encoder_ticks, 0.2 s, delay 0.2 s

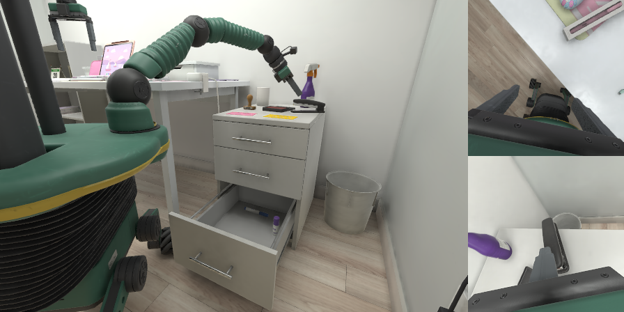R joints 39 50 -34 55 7 42 50, 404 -829 690, 7 -67 -74, -95 19 -26, 0. L joints -11 12 4 64 -1 105 15, 439 101 870, 0 0 -100, 0 -100 0, 110. Torso joints 224. Base. Camera -564 -406 747, 93 -11 -34, -12 -99 0
2493,2617,1665,2673,2131,2523,2614,0,1924,2183,2096,2772,2038,3238,2217,110,224,0,0,2048

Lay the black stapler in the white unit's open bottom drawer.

2519,2629,1677,2642,2138,2534,2597,40,1925,2181,2096,2776,2038,3235,2216,110,224,0,0,2048
